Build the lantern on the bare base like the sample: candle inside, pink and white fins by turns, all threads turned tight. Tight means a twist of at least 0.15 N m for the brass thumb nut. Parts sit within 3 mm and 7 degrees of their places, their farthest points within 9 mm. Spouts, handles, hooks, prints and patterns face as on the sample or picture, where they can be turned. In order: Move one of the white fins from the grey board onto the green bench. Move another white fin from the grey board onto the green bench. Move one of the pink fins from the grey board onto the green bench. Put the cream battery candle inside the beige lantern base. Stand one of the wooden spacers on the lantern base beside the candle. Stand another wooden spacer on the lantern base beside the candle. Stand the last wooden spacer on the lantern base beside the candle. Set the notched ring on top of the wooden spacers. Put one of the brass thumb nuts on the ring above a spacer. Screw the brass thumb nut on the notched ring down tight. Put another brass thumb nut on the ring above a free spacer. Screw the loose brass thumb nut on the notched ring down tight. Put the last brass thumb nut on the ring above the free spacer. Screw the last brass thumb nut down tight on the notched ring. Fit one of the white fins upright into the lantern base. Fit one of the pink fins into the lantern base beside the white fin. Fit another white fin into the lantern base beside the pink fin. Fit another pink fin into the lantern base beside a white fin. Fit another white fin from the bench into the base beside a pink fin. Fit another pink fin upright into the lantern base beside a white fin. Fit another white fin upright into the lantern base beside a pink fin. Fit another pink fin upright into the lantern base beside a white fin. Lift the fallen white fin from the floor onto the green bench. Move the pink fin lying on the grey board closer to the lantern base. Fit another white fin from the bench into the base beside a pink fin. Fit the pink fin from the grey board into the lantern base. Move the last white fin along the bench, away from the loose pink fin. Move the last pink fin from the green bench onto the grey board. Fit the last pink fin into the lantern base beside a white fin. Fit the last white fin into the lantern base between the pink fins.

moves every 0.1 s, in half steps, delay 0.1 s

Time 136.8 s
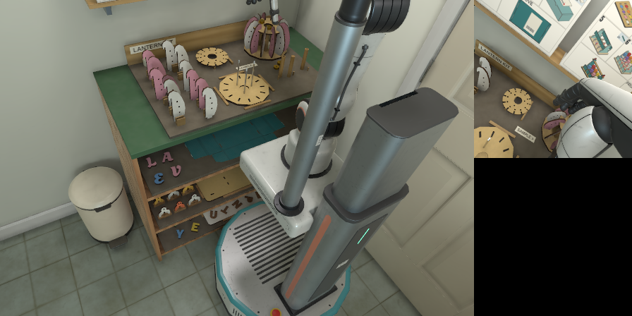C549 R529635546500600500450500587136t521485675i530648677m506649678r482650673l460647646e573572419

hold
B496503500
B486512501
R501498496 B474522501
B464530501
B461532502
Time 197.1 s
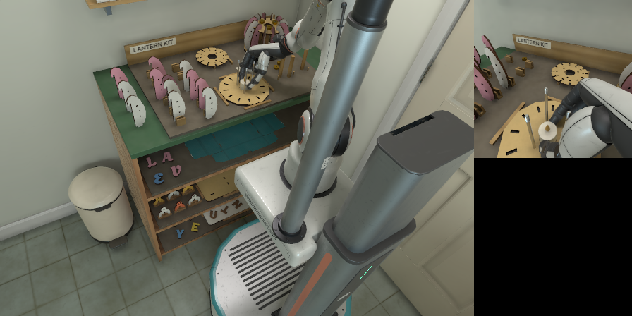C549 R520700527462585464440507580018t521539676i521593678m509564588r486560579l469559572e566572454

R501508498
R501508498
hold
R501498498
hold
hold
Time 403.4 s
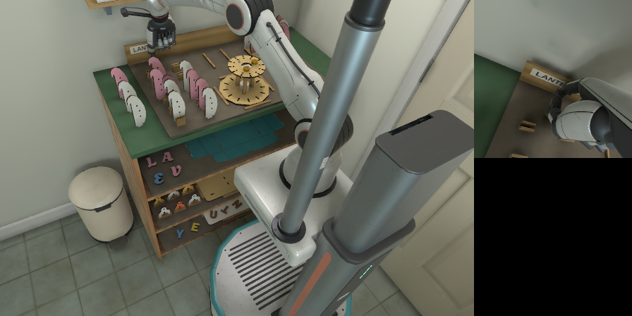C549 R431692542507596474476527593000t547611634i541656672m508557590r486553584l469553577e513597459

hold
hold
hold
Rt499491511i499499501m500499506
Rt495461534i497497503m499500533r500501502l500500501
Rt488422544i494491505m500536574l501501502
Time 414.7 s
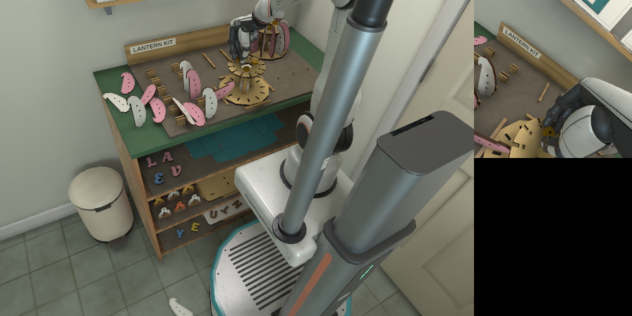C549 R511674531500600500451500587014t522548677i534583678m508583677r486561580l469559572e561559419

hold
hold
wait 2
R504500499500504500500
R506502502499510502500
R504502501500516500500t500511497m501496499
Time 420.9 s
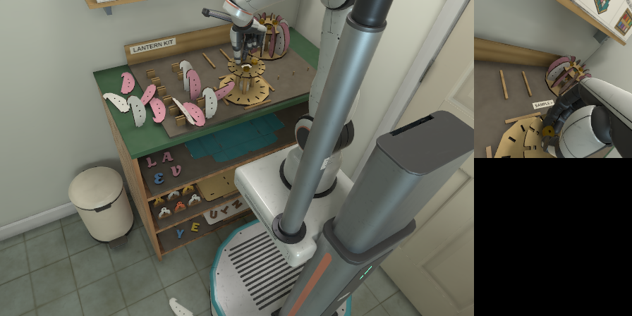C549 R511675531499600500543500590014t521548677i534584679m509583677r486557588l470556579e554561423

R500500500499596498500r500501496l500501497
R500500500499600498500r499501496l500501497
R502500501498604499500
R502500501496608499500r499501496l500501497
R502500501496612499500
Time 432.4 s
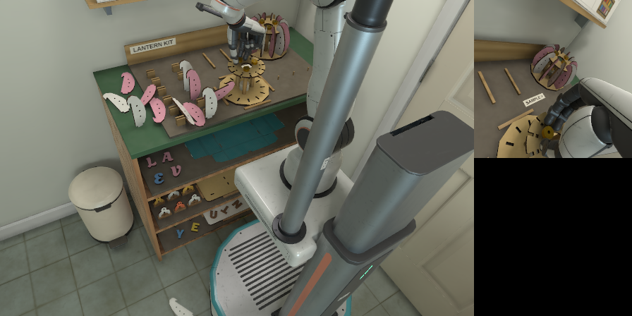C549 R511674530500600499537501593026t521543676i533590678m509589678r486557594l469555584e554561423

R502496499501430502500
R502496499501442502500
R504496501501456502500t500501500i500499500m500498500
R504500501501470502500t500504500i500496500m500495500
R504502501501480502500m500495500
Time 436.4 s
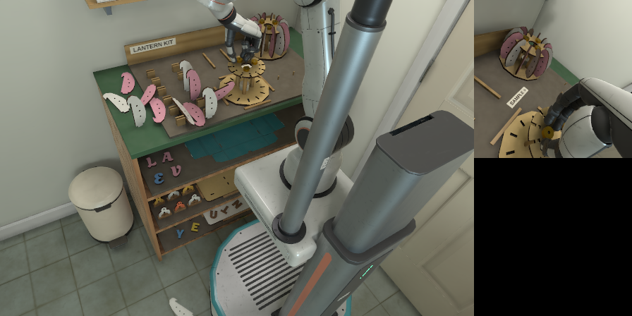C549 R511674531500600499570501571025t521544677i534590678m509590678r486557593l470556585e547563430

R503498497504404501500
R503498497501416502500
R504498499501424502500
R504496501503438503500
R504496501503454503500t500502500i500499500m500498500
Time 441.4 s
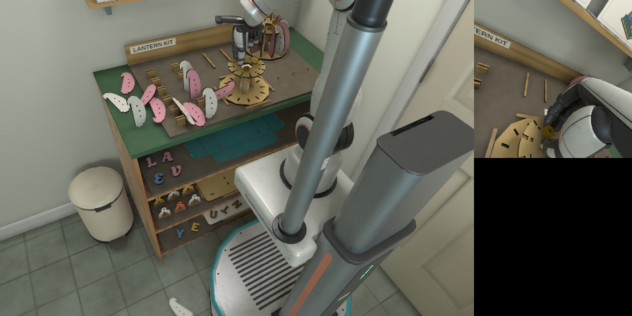C549 R511675530501600499485501599018t522547677i534587678m509586678r486557594l469556585e560559417

R502502499501506502500t500505500i500495500m500501500
R502500499499522502500t500500499i500495500m500502500
R502500499500534500500t500503499i499499500m500498500r500500499l501500499
R500500500500548500500t501507497i498497498m500495498r500501497l501500497
R500500500501564498500t501512497i498496498m500493498r500500496l501501496
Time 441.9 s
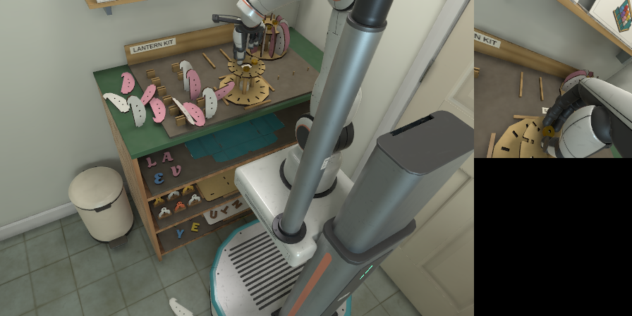C549 R511675530499600500509500600016t521548676i534585678m509586678r486557593l470556584e558559418

R502498501501574498500i499495498m500495498r500500496
R502498501499584498500r500500496l501501496
R502498501498594499500t501510497r500500496
R500500500498600499500r500501496l501501497
R500500500499602498500r500501496l500501497
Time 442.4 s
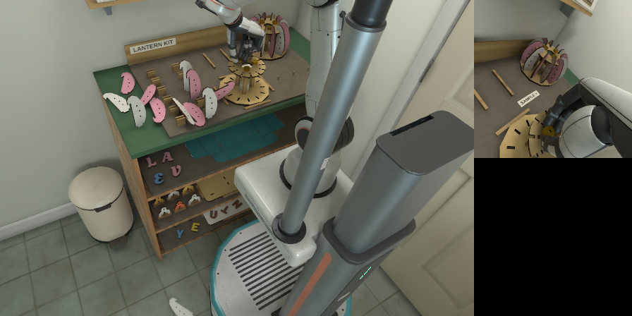C549 R511674530498600501579501562014t522549676i534585678m509585677r486557587l470557578e546564432

R500500500497604497500
R500500500496608499500r500501496l500501497
R502500501496614501500
R502500501496616501500r500501497l500501497
R502500501498608501500t501505499i499497499m500498499r500500499l500500499
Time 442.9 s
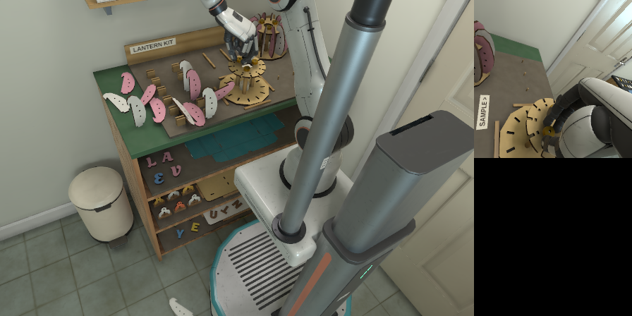C549 R511674531501600501594500465014t521549676i534585678m509585677r486559582l469559574e533580455

R502502499497596503500t500501500i500499500m500499500r500500501l500500501
R502500499497570503500t500499500i500501500m500501500
R502498499497534503500t500499500i500502500m500502500r500500502
Rt501499499i500503500m500503500
Rt501499499i500504500m500504500
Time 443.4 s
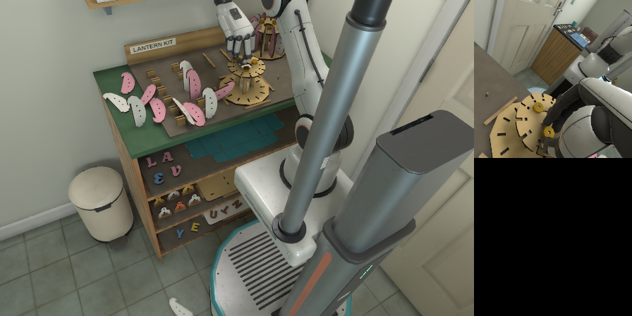C549 R511675531500600500563500423019t521546677i534587678m509586677r486558583l469559575e534587464

Rt501499499i500502500
R501498498500492500500
R501496498500478500500
R501496498500458500500r500499502l500499502
R502496499502440501500t500499501i500501500r500498504
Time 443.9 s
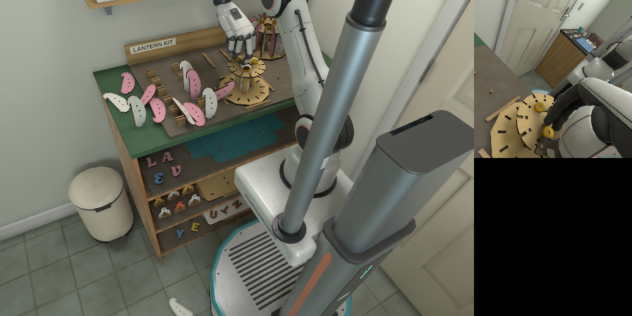C549 R511674531500600500575500434023t522545676i534589678m509589678r486558584l469558575e533585462

R501498496502422501500r500497505l501497505
R501496496500404500500r500498504l501498505
R503496497501394498500r500500503l501498504
R502496499502390499500r500500503l500500502
R501496496502392501500l500500503
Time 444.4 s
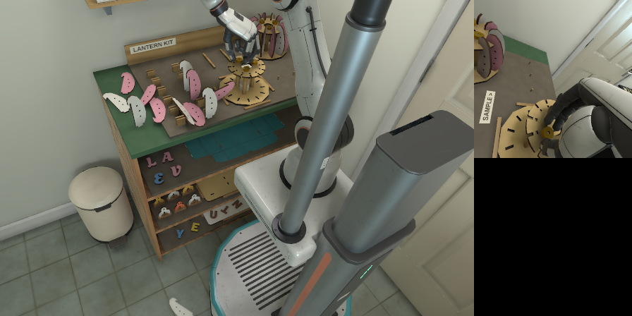C549 R511674531500600499599500517024t521544677i534590678m509589678r487556590l470555582e537571444

R503496497502396501500r499500502
R503498497502398501500r499501502
R502498499502398501500
R502498499503404503500r500501502l501500501
R503496497503416503500
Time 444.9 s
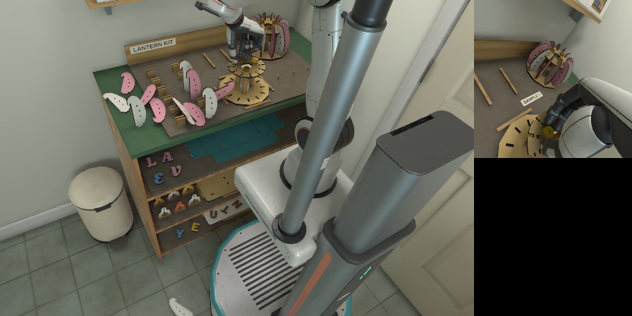C549 R511675531500600499544501590024t521544677i534590678m509589678r486556593l470556584e553561424

R503496497501424502500r500501501
R502496499501438502500
R504498501501450502500
R504498501501464502500t500505500i500496500m500496500
R504500501501476502500
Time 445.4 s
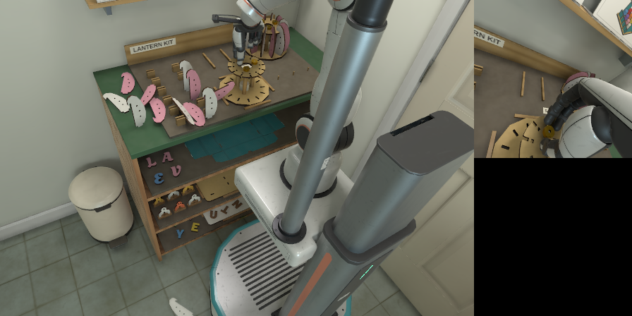C549 R511675530501600499490501599023t521544677i534589678m509589678r486557594l470556585e559559417

R502502501t500505500i500495500m500496500
R502502501501504502500t500505500i500495500m500501500
R502502499499518502500t500502499i499500500m500499500
R501500498500530500500t500506498i499499499m500498499r500500498l500500498
R500500500500546500500t501509497i499497498m500495498r500500496l500500496
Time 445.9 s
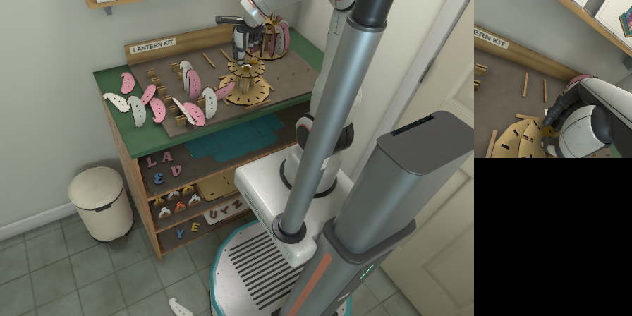C549 R511675530499600499497500600017t521548677i534586678m509586678r486557594l470556585e559559418

R500500500500562500500t501511497i499494498m500495498r500500496l501500496
R502498501501572498500r500500496l501501496
R500498500501582498500r500500496l501501496
R500498500499592498500r500501496
R502498501499598498500t502510497r500501496l500501497
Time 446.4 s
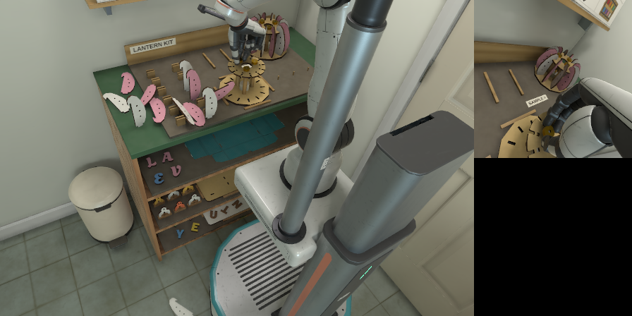C549 R511675530499600501563500578015t521549676i534585678m509585677r486557587l470557578e550562427

R502500501499600498500r500501496l500501497
R500500500496604499500
R500500500496610499500r500501496l500501497
R502500501496612499500
R502500501498614501500
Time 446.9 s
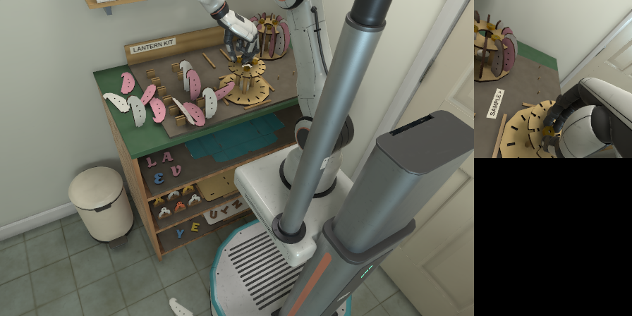C549 R511675531500600501599500490014t521549676i534585678m509585677r486558581l469558574e535575449

R502500501498610501500t501507498i499497499m500498499
R502500499496600501500t500502500i500499500m500499500r500500501l500500501
R502500499498578501500t500499500i500501500m500501500
R502500499498542501500t500499500i500502500m500502500
Rt501499499i500503500m500503500
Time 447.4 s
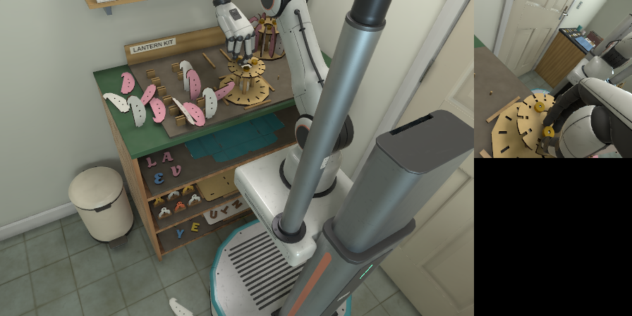C549 R511675531501600500564500423018t520546677i534586678m509586677r486558582l469559574e534587464

R501498498499502502500t501499499i500503500m500503500
hold
R502498499499500502500t501499500
R502498499499494502500
R501496498500480500500i500499500
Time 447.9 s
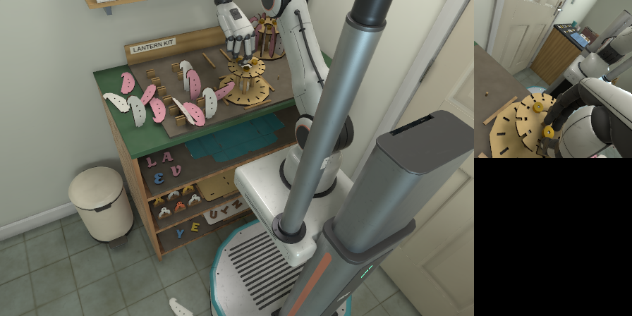C549 R511675531500600500565500424023t521545676i534589678m509588677r486558582l469559574e534587464

R501494498500464500500t500499500r500499502l500499502
R501496496500444500500i500500501m500501500r500499506l501497504
R503498497500424500500i500501500r500499505l500499503
R501496496502408501500r500498505l502497505
R501496498502396501500r499500503l501498504
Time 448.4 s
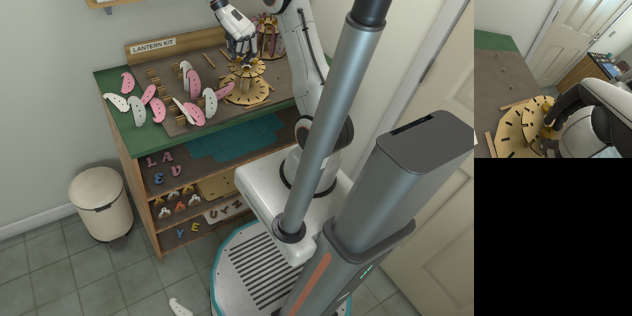C549 R511675531499600499596501473024t521544676i534589678m509589677r487557588l469556578e534578453

R503496497502392499500r499500503l501498504
R503496497502392499500r500500503
R502496499502396501500r500500503l500500502
R502498499502396501500l500501502
R503498497504400501500r500501502
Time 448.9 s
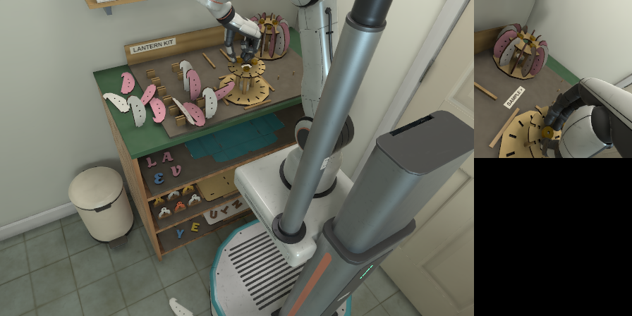C549 R511674531500600499575501566024t521544676i534589678m509589677r486556592l470555583e546564432

R503496497503404503500
R503496497501412502500
R502498499501420502500
R502498499501430502500
R504496499503448503500
